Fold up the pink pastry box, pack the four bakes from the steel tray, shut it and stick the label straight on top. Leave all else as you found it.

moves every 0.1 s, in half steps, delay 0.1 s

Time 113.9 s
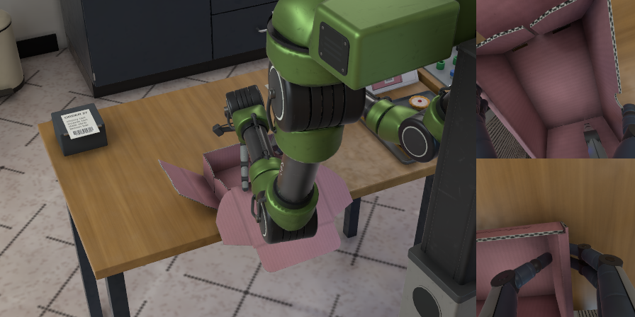C539 R532797627499600504592500540015t500488641i512520644m488521644e600735562 L507790607505600498504502600126t500602628i512398628m488400630e521740506

Rt500495502i500494499m500496500 Lt500502498
Rt500491504i500497500m500499501 Lt500503498
Rt500491504i500498501m500500501
Rt500493503i500499501m500501501
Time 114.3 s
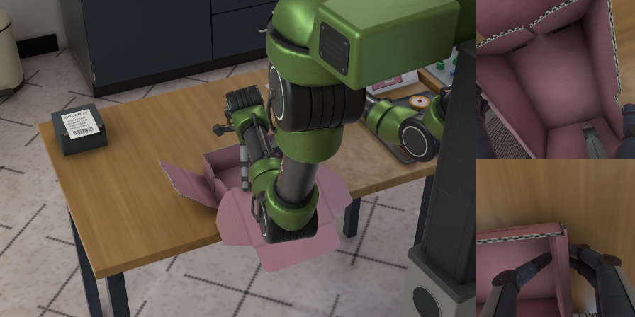C539 R532799627499600503592500540018t500485643i512520645m488520645e600735563 L507790607505600498504502600126t500603627i512398628m488400630e521740506

Rt500496501i500499500m500501500
Rt500503499i500493498m500496499
R501504498t500513495i500486496m500489497 Lt500498501
R504504499t500522490i500479493m500481494
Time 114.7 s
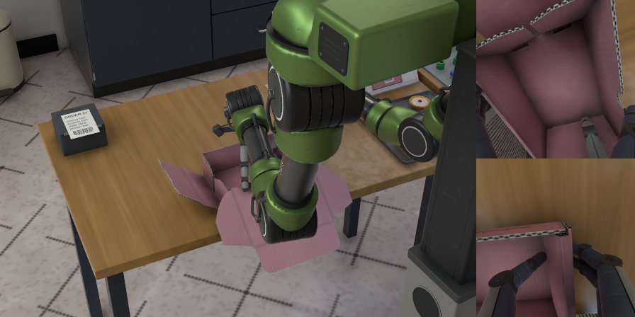C539 R532799626498600503592500540028t500478645i512523646m488523646e600735563 L507790606505600497504503600126t500605625i512398629m488400630e521740506

R504504501t500520490i500478492m500480493 Lt500498501
R504502499500500500500t500515493i500477491m500480492 Lt500498501
R504500499t500508498i500479492m500482494
R504500499499500498500i500480492m500483494
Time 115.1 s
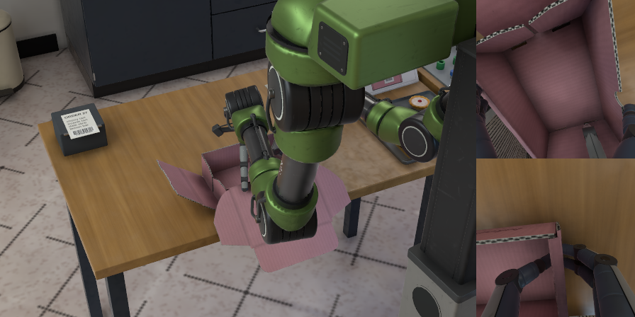C539 R533800627499600503592500540004t500493639i512514644m488515644e600736563 L506790607505600498504502600126t500602628i512398629m488400630e521740506

R504500499499500498500t500510497 Lt500502498
R504502499501500498500t500513495i500481492m500484493 Lt500503497
R504502499m500484493
R506502500t500514494i500480491 Lt500503497
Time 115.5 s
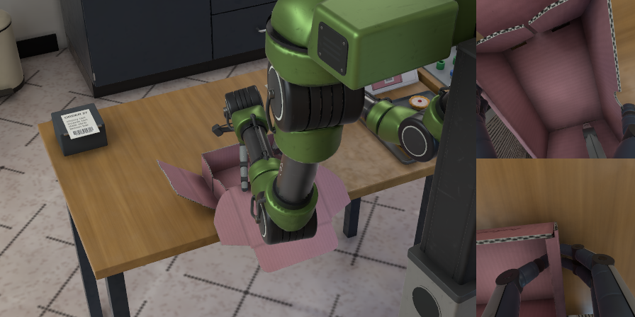C539 R533799627499600503592499540004t500492641i512512644m488512644e600736563 L506790607505600498504502600126t500601628i512398629m488400630e521740506

Li500508507
Lt500504496i500508506
R504502499499500498500
Lt500504496
